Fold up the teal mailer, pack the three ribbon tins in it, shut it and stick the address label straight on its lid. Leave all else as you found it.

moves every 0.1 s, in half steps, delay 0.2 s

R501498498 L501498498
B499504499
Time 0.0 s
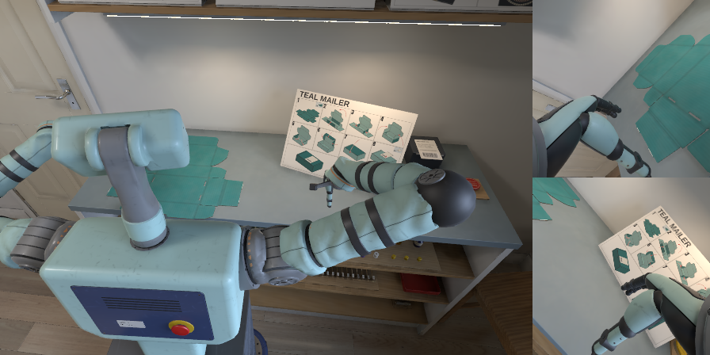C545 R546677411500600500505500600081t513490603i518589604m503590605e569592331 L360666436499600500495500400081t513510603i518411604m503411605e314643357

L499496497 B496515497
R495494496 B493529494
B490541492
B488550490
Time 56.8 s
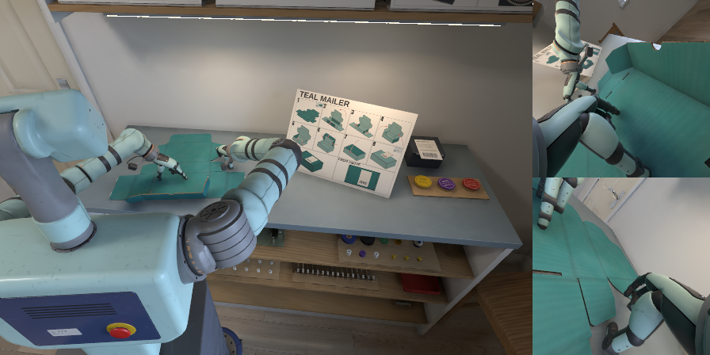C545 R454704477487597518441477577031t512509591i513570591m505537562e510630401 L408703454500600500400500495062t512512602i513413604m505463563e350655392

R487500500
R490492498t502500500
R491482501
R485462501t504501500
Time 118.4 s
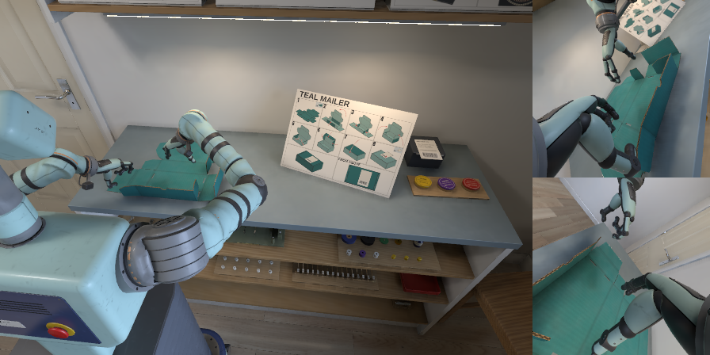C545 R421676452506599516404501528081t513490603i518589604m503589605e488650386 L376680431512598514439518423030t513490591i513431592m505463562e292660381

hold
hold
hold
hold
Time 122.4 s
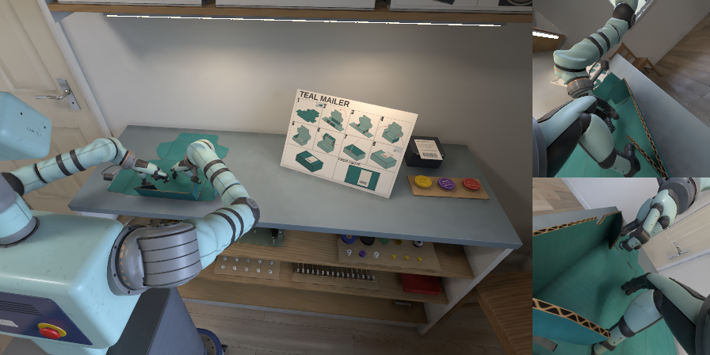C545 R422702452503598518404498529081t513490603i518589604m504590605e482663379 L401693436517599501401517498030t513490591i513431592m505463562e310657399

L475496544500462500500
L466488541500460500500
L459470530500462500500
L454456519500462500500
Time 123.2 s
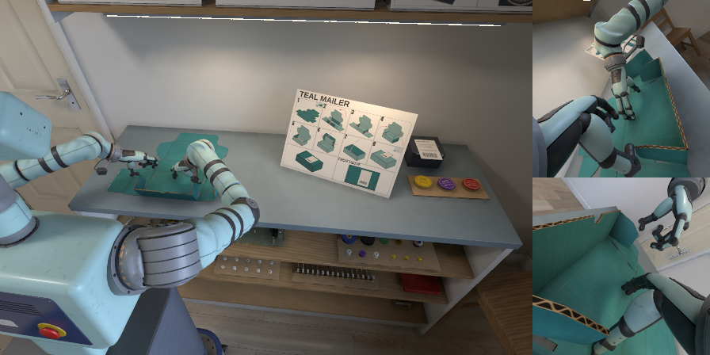C545 R422702452503598518404498529081t513490603i518589604m504590605e482663379 L388684445515598509414517451030t513490591i513431592m505463562e298651395

L485490484501462498500
Ri500498500m502501501 L487492483500462500500
Ri500497500 L487492483500462500500
Ri500496501 L487494483501462498500
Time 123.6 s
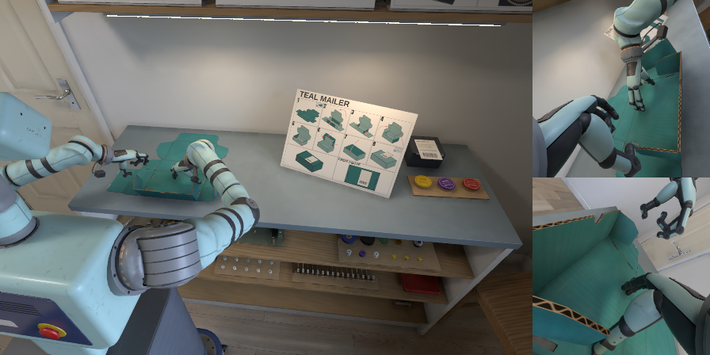C545 R422702452503598518404498529081t513489603i518589604m503590605e482663379 L384681442513598514432519430030t513490591i513431592m505463562e295655391

Ri500495501 L489496483501462498500
Ri500493502 L490498481501462498500
Ri500492502 L492498482501464498500
Ri500491503 L494502483500464496500
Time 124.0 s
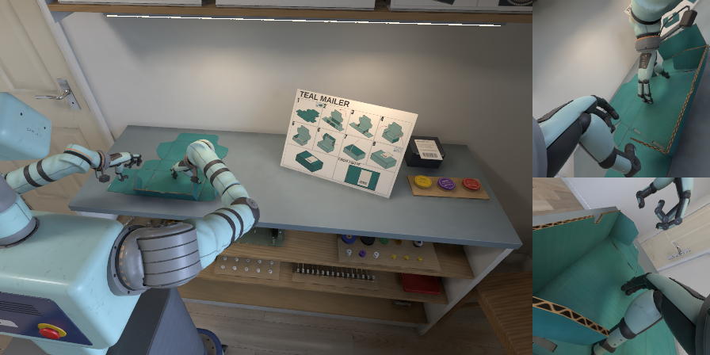C545 R421702452503598518404498529081t513489603i518587604m504589605e482663379 L381680439510598518455521413030t513490591i513431592m505463562e297660389

Ri500489503m502502501 L496504482500462494500
Rt504503501i500488503 L497506480500462494500
L497508480500464494500
Rm502503500 L499510480501464492500
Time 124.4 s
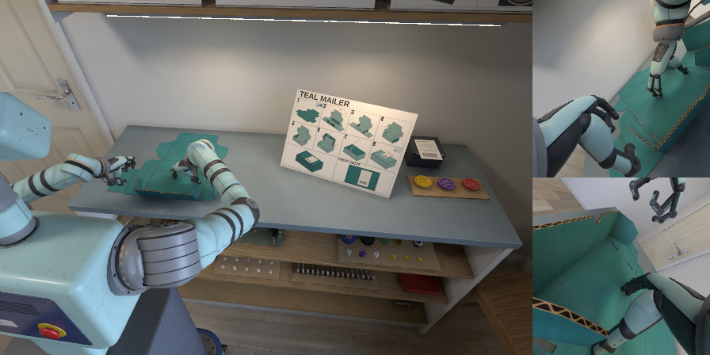C545 R421702452503598518404497529081t513489603i518586605m503589606e482663379 L380681434509597521482523404030t513490591i513431592m505463562e303668386

L501512481501464492500
Rt503504501m502504500 L500514483501464492500
L501516485503464492500
L504518489503464491500
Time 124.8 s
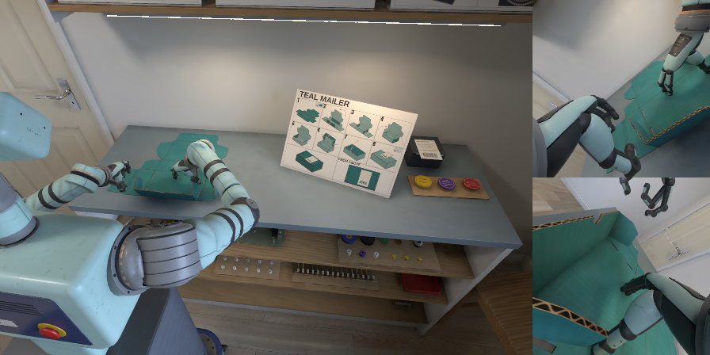C545 R421702452502598518404497529081t513488603i518585605m504589606e482663379 L379683430509596525511524403030t513490591i513431592m505463562e313679380

Rt503504502m502504500 L505526498503464491500
Rm502505500 L506536507503466492500
Rt503505502 L507538511502480494500e511504493
Rm502505499 L502532511e488492508
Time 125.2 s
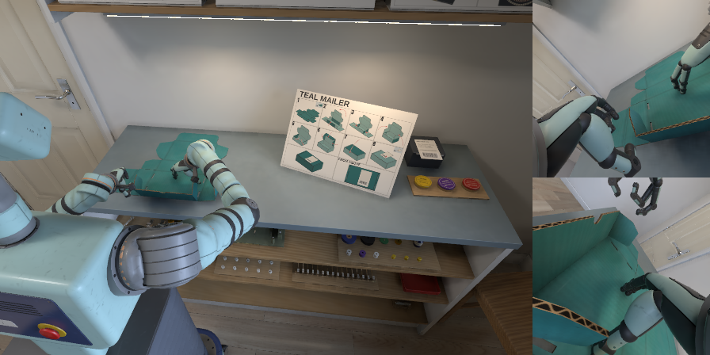C545 R421702452503598518404497529081t513489603i517586605m503589606e482663379 L380687429509595529535524410030t513490591i513431592m505463562e321686374

L499518508
L499506504500500500500
Rt504504501i501489502m499499500
Rm498497500
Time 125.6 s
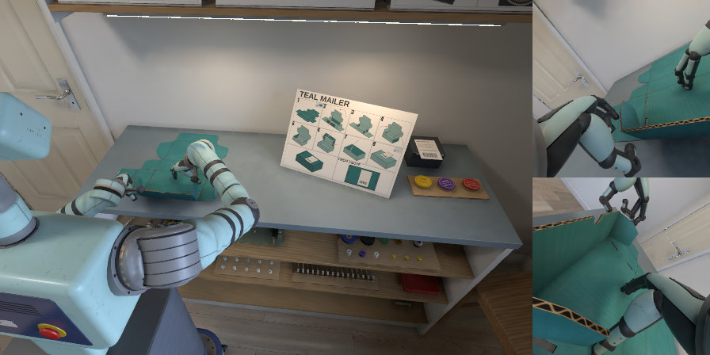C545 R421702452502598518404497529081t512489603i517585605m505592605e482663379 L380694431509595531544525413030t513490591i513431592m505463562e322686373

hold
Rm499498500
L499498502
Rt504505501i502489502 L499498504
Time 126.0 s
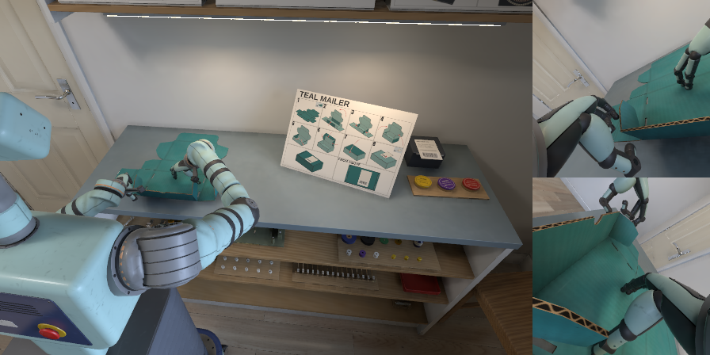C545 R421702452502598518404497529081t513489603i517585605m503591605e482663379 L380694431509595531544525414030t513490591i513431592m505463562e322686373

Rt504506501
Rt504506502
Rt504507502
hold
Ri502489502
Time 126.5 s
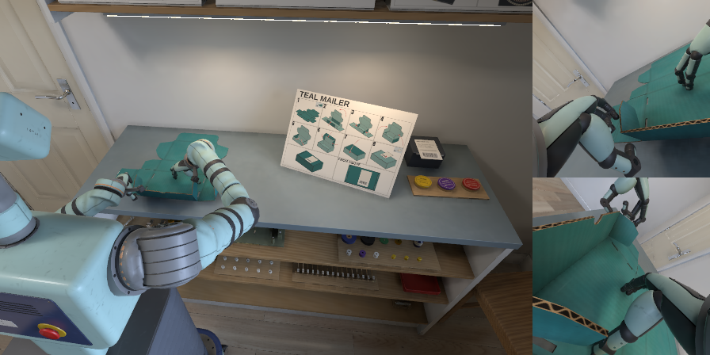C545 R421702452503598518404497529081t513489603i517585605m503590605e482663379 L380694432509595531544525414030t513490591i513431592m505463562e321686374

Rt504508501
Rt504507501
Rt504506501i503489502
Rt504504500
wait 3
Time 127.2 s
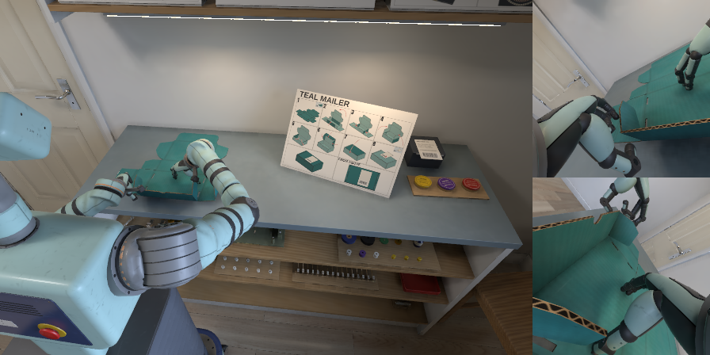C545 R421702452503598517404498529081t514490602i518586605m503590605e482663380 L380694432509595531544525414030t513490591i513431592m505463562e321686374

Rt503505501
hold
hold
hold
Rt502505501
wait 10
Rt502505501
hold
hold
hold
Rt501505501
hold
hold
hold
hold
hold
hold
hold
hold
L518500502493514506500t500498500i500503500
L537500505485526512500t501492500i501508500
L540498506483530511500t501488500i501512500
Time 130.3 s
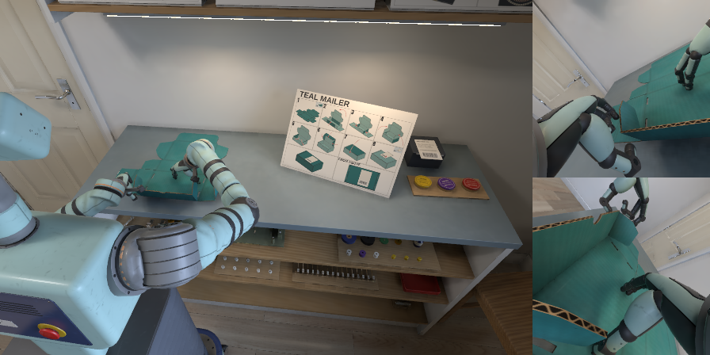C545 R421702452503598517405498530081t513490602i518586605m503590605e482663379 L380694432509595531544525414030t513490591i513431592m505463562e321686374

L537496505484530509500t501489500i501512500e508476535
L526496505485526507500i501510500
L513498505485520505500t500503499i500501499m500501499
L509498505487516506500t501499498i501503497m500500497
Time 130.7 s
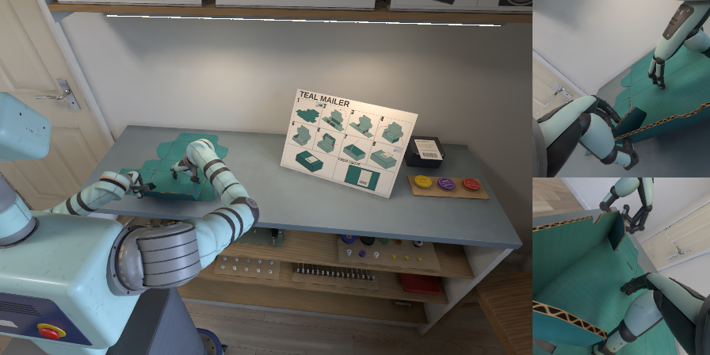C545 R421702452503598517405498530081t513490602i517585605m503590605e482663379 L388694432506598519523517404016t513481591i514442592m505463563e324682380

Ri503488502 L509498505486516503500t501493497i502507495
L508500503482520504500t501490497i502509495m500500497
L505500504476524506500t502488496i502512495m500500497
L505498504476524506500t502487495i501510497
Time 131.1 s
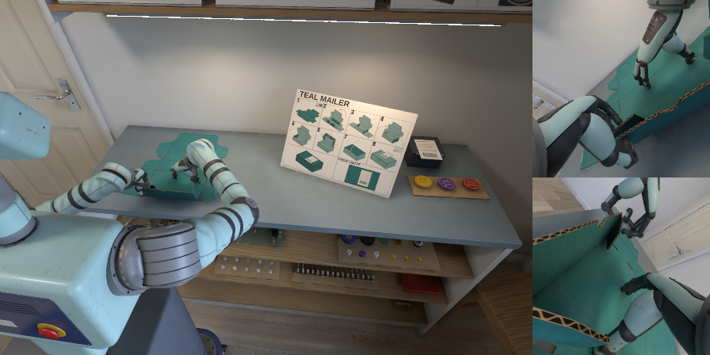C545 R421702452503598517405498530081t513490602i517585605m503590605e482663379 L391694433504600505507505400010t513478590i516449588m505463560e324678385

L506498502477522504500t503488496i501507499m500500498
L504498500482516504500t502489496i501507499m500500497
L503500497489508502500i501508498
L503500497t501493496i500506499
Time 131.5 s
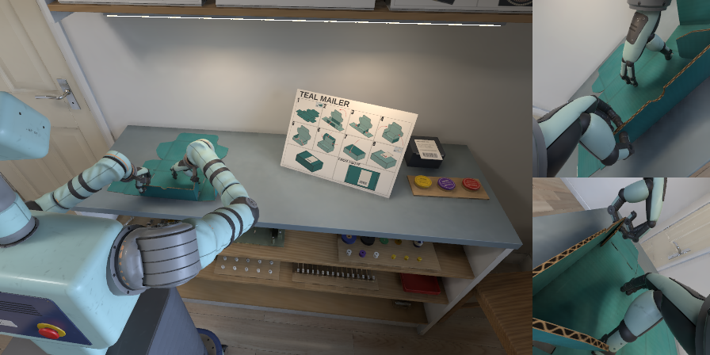C545 R421702452503598517405498530081t513490602i518585605m503590605e482663379 L391694433499599488490488401001t514472589i516454587m505463557e325675389

Lt501495497i500503500m500500498
Lt501497498i499502501m500500498
Lt501498498i500500501
Lt501499499i500499501
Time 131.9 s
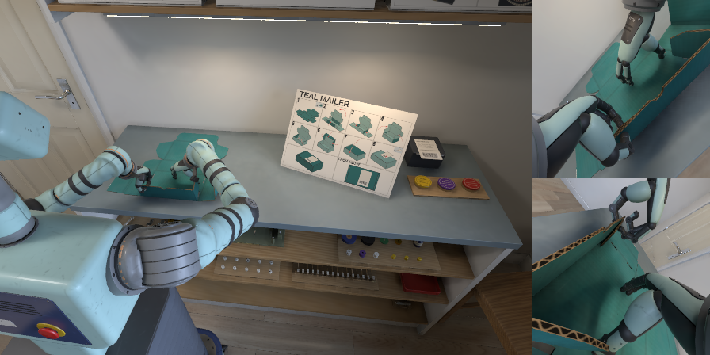C545 R421702452503598517405498530081t513490602i518585605m503590605e482663379 L391694433498599485487485402002t514473590i516454588m505463555e325675389

Lt500500499m500500501
Lt500501500i500499501m500500502
Lm500500504
Lt500500501i499501501
Lm500501504
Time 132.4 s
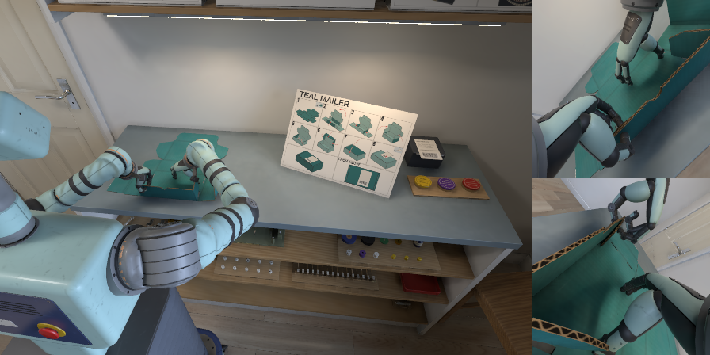C545 R421702452503598517405498530081t513491602i518585605m503590605e482663379 L391694432498599485487485402004t514474590i516453590m505463555e326675389

Li500501500
hold
Lm500500502
hold
hold
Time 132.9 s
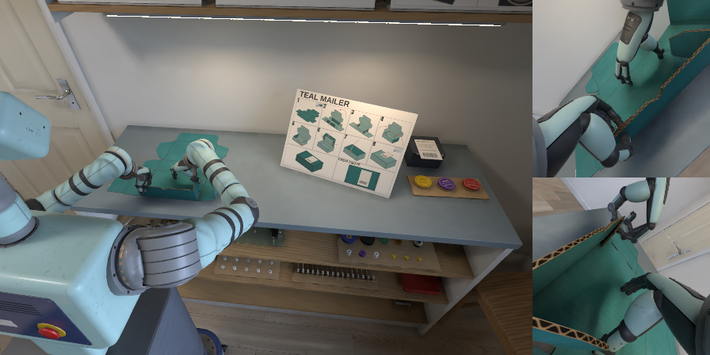C545 R421702452503598517405498530081t513491602i518585605m503590605e482663379 L391694432498599485488485402004t514474591i516453591m505464560e326675389

hold
Li500500501m500500501
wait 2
L499500504496500500500
L497500508493500502500
L493500508497500501500t500501500i500500499
L490498509504500500500t500502500i500499499
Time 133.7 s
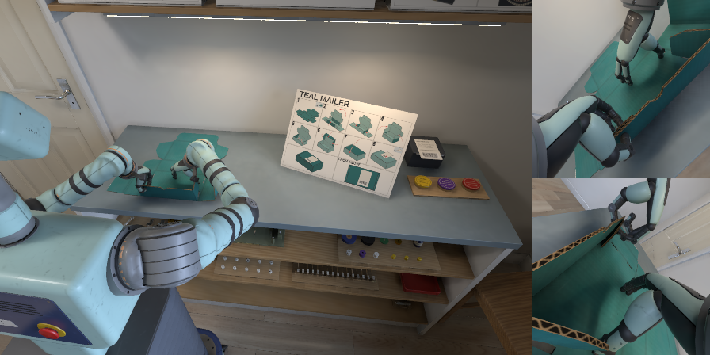C545 R421702452503598517405498530081t513491602i518585605m503590605e482663379 L391695433498598482488482402004t514474591i516452592m505464561e326674390

L486498510509500499500t500502500i500498500
L482498508509500499500t500503500i500497500
L479498509509494499500t499505500i499492500
L479498511509488499500t498511499i498486500m500500501
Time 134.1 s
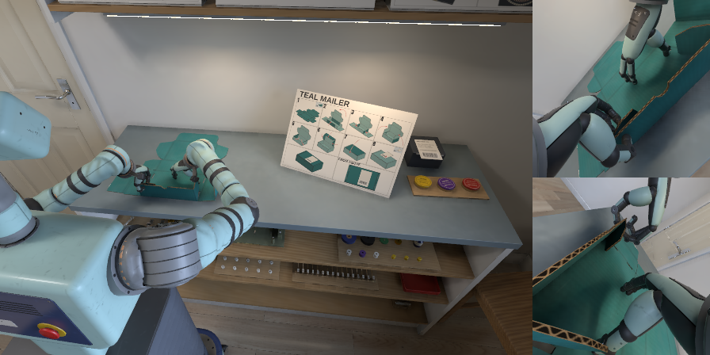C545 R421702452503598517405498530081t513491602i518585605m503590605e482663379 L388694435498599487488487402008t514477591i516450592m505464561e323674389

L479498509509484499500t496515499i497479499
L483498506509480499500t498515499i498486499
L487496506509478499500t500506500i499493500e500506494
L490496503509478499500t501499500e504506495
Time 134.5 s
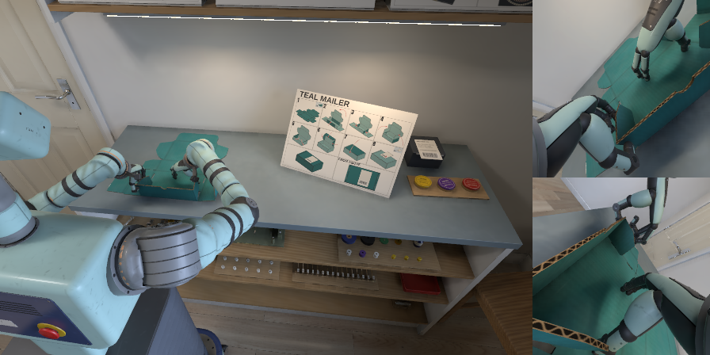C545 R421702452503598517405498530081t513491602i518585605m503590605e482663379 L384694437500600494499494400031t512491591i513432591m505464562e321676387

L492490497509486499500
L494480493509496499500
L496460492506506500500m500500501
L498444495506512500500
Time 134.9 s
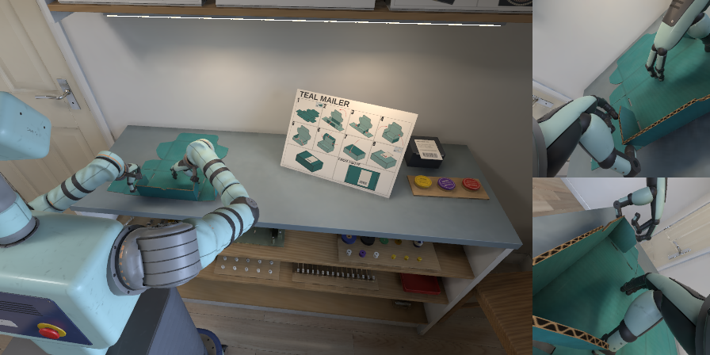C545 R421702452503598517405498530081t513491602i518585605m503590605e482663379 L382692437502600501510501400031t513490591i513431592m505464562e320677386

L495456513508522501500
L489478530508530501500
L484488539509532499500
L484492543511534500500
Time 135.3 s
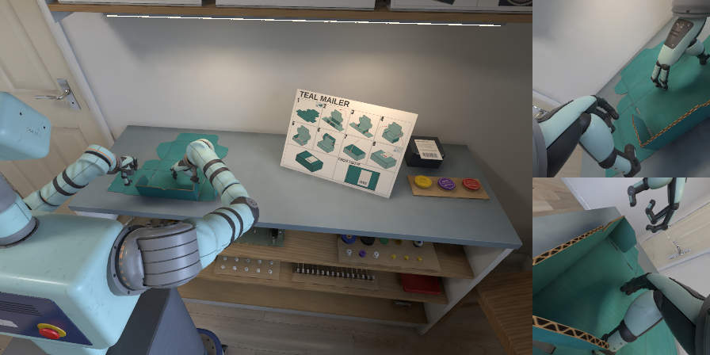C545 R421702452503598517405498530081t513491602i518585605m503590605e482663379 L381683439501600507494507400030t513490591i513431592m505464563e315672389

L486496550511534498500
L486502555510534497500
L487508564508536496500
L487514570508536495500
